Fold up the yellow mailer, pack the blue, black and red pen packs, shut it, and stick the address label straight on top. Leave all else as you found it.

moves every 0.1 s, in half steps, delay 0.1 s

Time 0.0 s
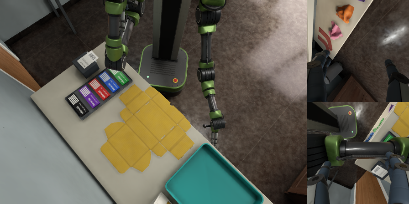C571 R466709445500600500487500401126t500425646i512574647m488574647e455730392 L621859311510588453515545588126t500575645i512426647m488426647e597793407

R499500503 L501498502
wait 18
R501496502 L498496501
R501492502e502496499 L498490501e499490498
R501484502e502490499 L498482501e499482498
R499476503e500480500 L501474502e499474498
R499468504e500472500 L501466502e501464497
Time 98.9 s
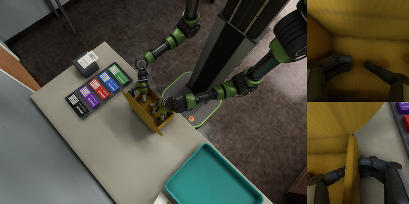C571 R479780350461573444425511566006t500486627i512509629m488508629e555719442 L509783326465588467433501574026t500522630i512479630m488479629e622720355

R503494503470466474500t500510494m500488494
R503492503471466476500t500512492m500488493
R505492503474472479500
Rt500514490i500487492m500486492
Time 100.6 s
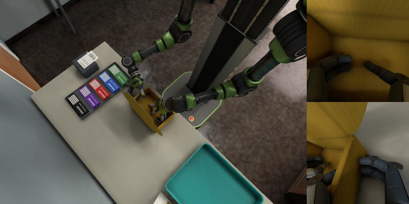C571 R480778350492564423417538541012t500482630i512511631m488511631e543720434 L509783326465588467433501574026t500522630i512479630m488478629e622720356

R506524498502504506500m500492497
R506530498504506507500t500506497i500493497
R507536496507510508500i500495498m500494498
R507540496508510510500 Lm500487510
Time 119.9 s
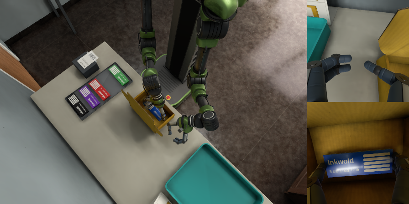C571 R509781338487598488433500574126t500417640i512584641m488585639e498756438 L533759292447569450431499572026t500522630i512479630m488478630e572765380

R501424504t500497497i500503497m500504497
R501396508t500495497i500508494m500505497
R489388525t500494497
R472398545t500495497
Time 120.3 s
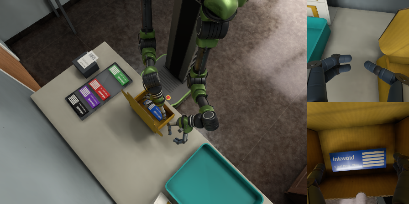C571 R509772338487598488433500574126t500413637i512587638m488588637e498755435 L533759291447569450431499572026t500522630i512479630m488478630e572765380

R446430572m500502499
R423462592t500498498
R407488608
R400498614
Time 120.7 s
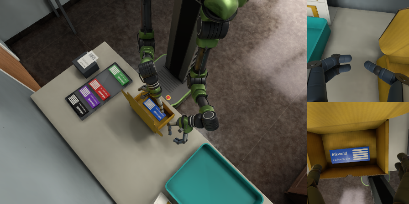C571 R502759347487598488433500574126t500408634i512592635m488591635e495755436 L533759291447569450431499573026t500522630i512479630m488478630e572765381

R399502617
R399502617
R399504617
R398504613
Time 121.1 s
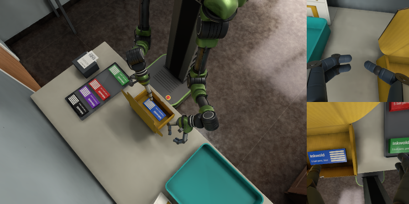C571 R487759364487598488433501574126t500407633i512592635m488591635e489761448 L533759292447569450431499573026t500522630i512479630m488478630e572765380

R387504598
R375506576
R363506551
R356508528
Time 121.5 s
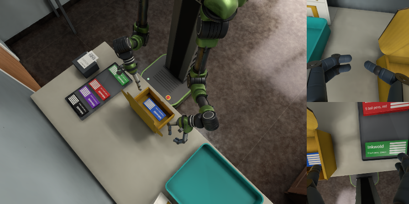C571 R469759380487598488433501574126t500407633i512592635m488591635e484765458 L533759292447569450431499573026t500522630i512479630m488478630e572765380

R356508498
R362510469
R368512442
R373514428
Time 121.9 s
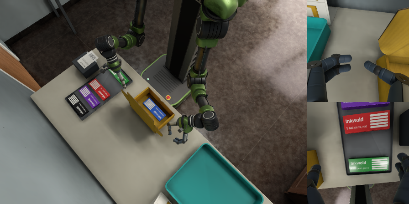C571 R447761381488599488433500574126t500407633i512592635m488591635e476763456 L533759292447569450431499573026t500522630i512479630m488478630e572765380

R377514418
R378514416
R380514415
R380514415
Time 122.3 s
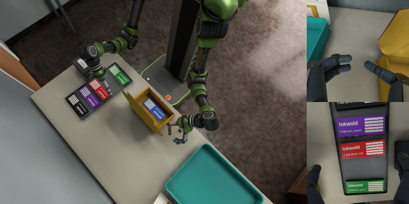C571 R427763368488599489433500574126t500407633i512592635m488591635e465755446 L533759291447569450431499572026t500522630i512479630m488478630e572765380

R380514415
R379514413
R379514413
R385512417499498503500
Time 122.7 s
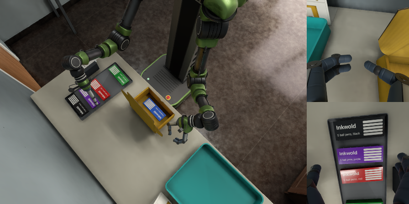C571 R407766354488599489433500574126t500407633i512592635m488591635e453744435 L533759292447569450431499572026t500522630i512479630m488478630e572765381

R418508441
R454502469
hold
L501498504
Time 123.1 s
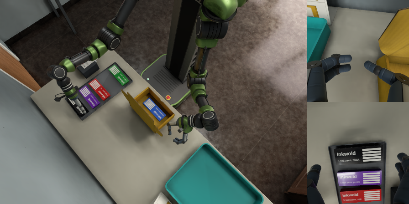C571 R392768343488599489432500573126t500407633i512592635m488591635e443729427 L533759291447569450431499572026t500522630i512479630m488478630e572765381

hold
R500500500498500501500
hold
hold
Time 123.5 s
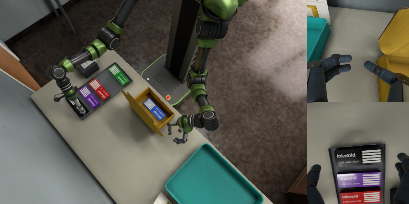C571 R392768343487599489432500573126t500407633i512592635m488591635e443728427 L533759292447569450431499572026t500522630i512479630m488478630e572765381

R497524505500502500500t500505504i500496503m500496503
R496550506
R496566508500504500500i500495503m500496503
R497564505t500501501
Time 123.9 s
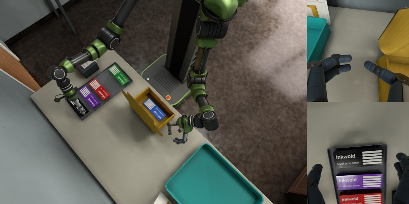C571 R392771343487599489432500574126t500411636i512590637m488589637e443729427 L533759292447569450431499572026t500522630i512479630m488478630e572765381

R503546501t500508504i500492504m500493504
R506528498t500502501i500499501m500499501
R506520498t500508504i500495503m500494503
R504520499t500497499i500503499m500501500
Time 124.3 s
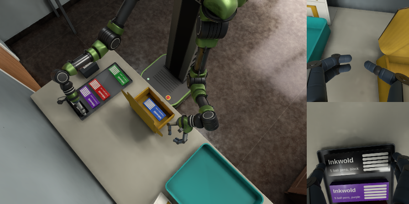C571 R391780343487599489433500575126t500416639i512584640m488585640e444730428 L533759292447569450431499572026t500522630i512479630m488478630e572765381

R503518501t500501500i500499500m500497501
Rt500501501i500498501m500495503
Rt500504502
hold
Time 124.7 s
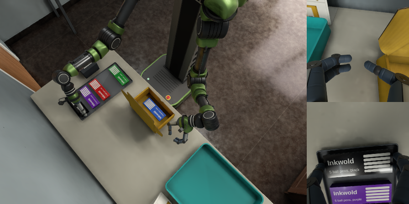C571 R392780342486598489433499575126t500414638i512585639m488587638e444730427 L533759292447569450431499572026t500522630i512479630m488478630e572765381

Rt500503502
hold
R499514504
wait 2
Rt500504502
R499510504
R499504504
R499494504
R499480504
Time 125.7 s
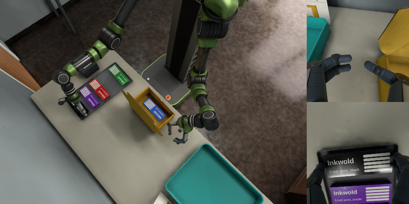C571 R392780342487598489433499575126t500415639i512585639m488587638e444730427 L533759292447569450431499572026t500522630i512479630m488478630e572765381

R501448504i500497502
R501408504
R520390517t500502501m500496502
R548404537t500503502i500498501m500496502
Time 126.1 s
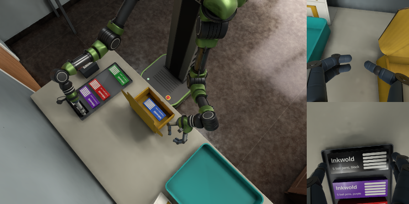C571 R392774343487599489433500575126t500418641i512583641m488582641e444730427 L533759291447569450431499573026t500522630i512479630m488478630e572765381

R575434558t500499500i500499501m500499501
R565464552t500500501i500498502m500498502
R543484534t500501501i500498502m500498502
Rt500503502i500496502m500496502
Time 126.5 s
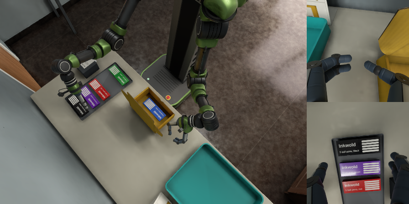C571 R400762349487598488433500575126t500418641i512581642m488580643e448737431 L533759292447569450431499572026t500522630i512479630m488478630e572765381

Rt500505503i500495503m500494503
Ri500495503
Rt500505502m500496502
Rt500505502i500495502m500496501
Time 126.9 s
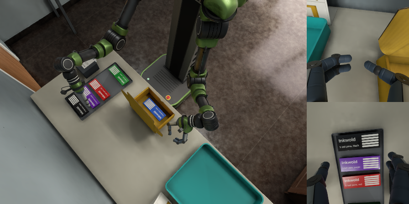C571 R402761351487598489433500575126t500423644i512577645m488575646e449739432 L533759292447569450431499572026t500522630i512479630m488478630e572765381

Rt500504501i500494501m500494500
Rt500505500
Rt500504500i500495500m500496500
Rt500494498i500506498m500508498
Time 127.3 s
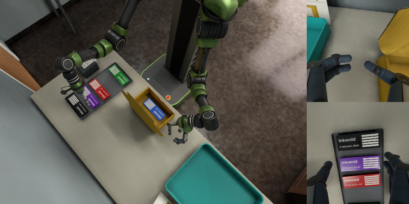C571 R402761351487599489433500575123t500429646i512570647m488568647e449739432 L533759292447569450431499572026t500522630i512479630m488478630e572765381

R501496502t500484493i500516493m500517493
R501494502t500481491i500519491m500520491
R501484502t500487492i500514492
R501478504
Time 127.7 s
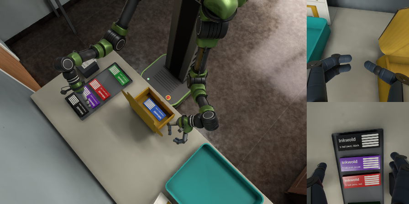C571 R402761351487599489433500575126t500414639i512584640m488584640e449738432 L533759292447569450431499572026t500522630i512479630m488478630e572765381

R499478504m500503498
Ri500501499
hold
R501498502
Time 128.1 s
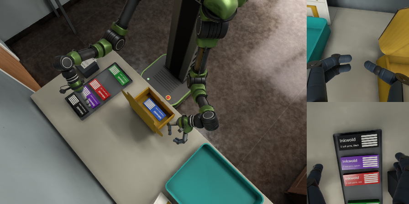C571 R402758351487599489433500575126t500410636i512589637m488589637e449738431 L533759292447569450431499572026t500522630i512479630m488478630e572765381

hold
hold
R501498502
hold
R501496502
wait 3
R481516487t500503502i500497502m500497502
R460534473t500505503i500496502m500494503
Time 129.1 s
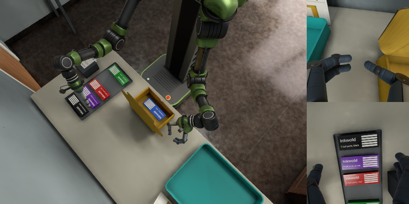C571 R402758351487599489433500575126t500410636i512589637m488589637e449737431 L533759292447569450431499572026t500522630i512479630m488478630e572765381

R441548462t500502502i500498502m500497502
R439552461t500505503i500496503m500494503
R455538472t500513506i500489505m500488505
R475520487t500499500i500500499m500501499
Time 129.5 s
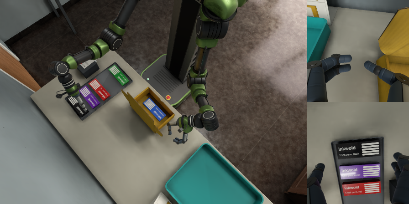C571 R395764345487599489433500575126t500414638i512586639m488585640e445732428 L533759292447569450431499572026t500522630i512479630m488478630e572765381

R491506497i500503499
Ri500506497
Rt500497498
hold
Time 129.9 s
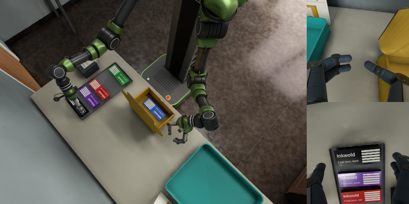C571 R392767343487599489433500575126t500414639i512585640m488584640e443729427 L533759292447569450431499572026t500522630i512479630m488478630e572765381

R499514503t500499499i500501499m500502499
R496538501i500501500m500501500
R496560501m500501500
R498566501
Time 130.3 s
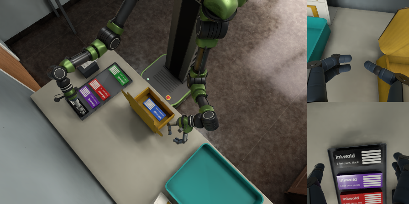C571 R392770343487599489433500575126t500412638i512587639m488586639e443729427 L533759292447569450431499572026t500522630i512479630m488478630e572765381

R500560500
R502550499
R504534501
R503520501
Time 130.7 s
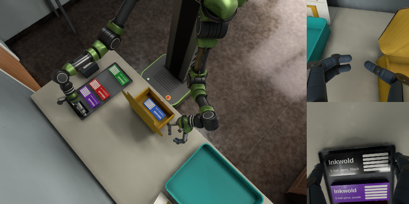C571 R391780342487599489433500575126t500412638i512587639m488587639e443730427 L533759292447569450431499572026t500522630i512479630m488478630e572765381

hold
hold
hold
Rt500504503i500494504m500495504
R501506504t500505504m500494504
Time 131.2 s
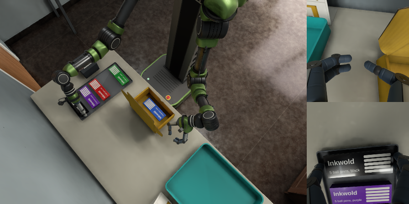C571 R392781342486598489433499575126t500412638i512587639m488588638e444730427 L533759292447569450431499572026t500522630i512479630m488478630e572765381

Rt500505504i500493504m500498501
Rt500505502i500495502m500494503
Rt500516506i500487505m500485506
Rt500526509i500479507m500477509
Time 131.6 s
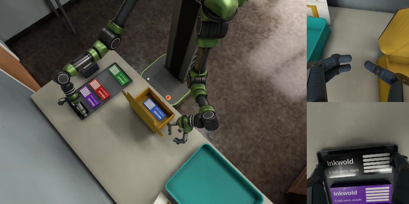C571 R392780342486598489433499575126t500414640i512584641m488587639e444730427 L533759292447569450431499573026t500522630i512479630m488478630e572765381

Rt500531510i500476508m500474510
hold
R501504504
R501502504i500473509m500477509
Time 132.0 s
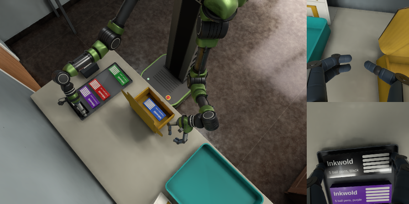C571 R391780342486598489433499575126t500418641i512583641m488585640e444730427 L533759292447569450431499573026t500522630i512479630m488478630e572765381

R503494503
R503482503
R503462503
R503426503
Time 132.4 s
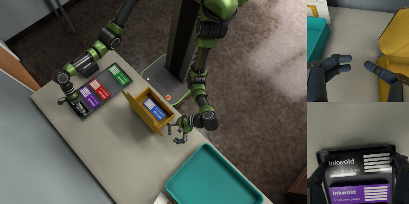C571 R391780342487599489433499575126t500419641i512583641m488584640e444730427 L533760292447569450431499573026t500522630i512479630m488478630e572765381

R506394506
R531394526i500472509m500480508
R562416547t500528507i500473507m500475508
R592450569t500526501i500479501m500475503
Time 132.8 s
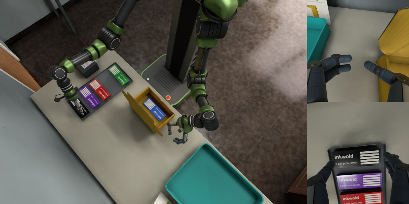C571 R393766343487598488433500575109t500439648i512562649m488568647e444730427 L533759292447569450431499572026t500522630i512479630m488478630e572765381

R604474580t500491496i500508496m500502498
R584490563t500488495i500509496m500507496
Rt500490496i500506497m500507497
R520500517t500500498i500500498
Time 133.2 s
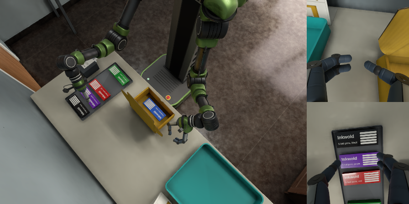C571 R407760354486598488433500575096t500445647i512556648m488558648e452742434 L533759292447569450431499573026t500522630i512479630m488478630e572765381

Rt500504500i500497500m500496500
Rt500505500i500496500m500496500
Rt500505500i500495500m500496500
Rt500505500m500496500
